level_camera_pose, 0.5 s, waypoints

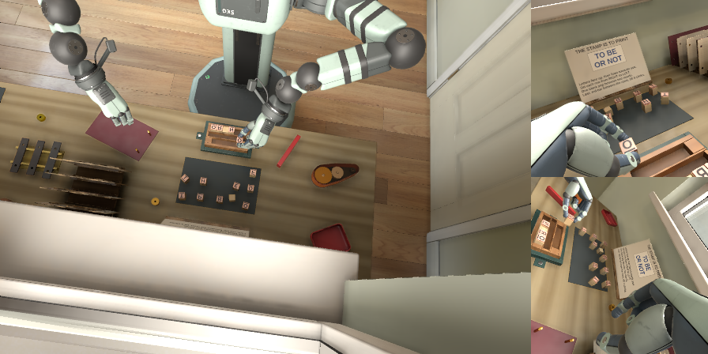R -287 849 407, -1 100 -4, 66 -3 -75, 12, tips 13 22 104, 13 57 105, 5 36 62, -8 34 55. L 7 949 395, -59 80 2, 8 3 100, 6, tips 13 -26 104, 14 -51 105, 5 -37 55, -9 -34 50. Base. Camera 1026, 8 95 29, 100 -8 0
R428712352499600496566497425012t500500500i500500500m500500500r500500500 L502737349441580502508503600006t500500500i500500500m500500500r500500500 B500500500

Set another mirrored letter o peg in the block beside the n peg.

Ri500499500 L501739360441581505512503599000t501489497i501509497m500499498r500498498
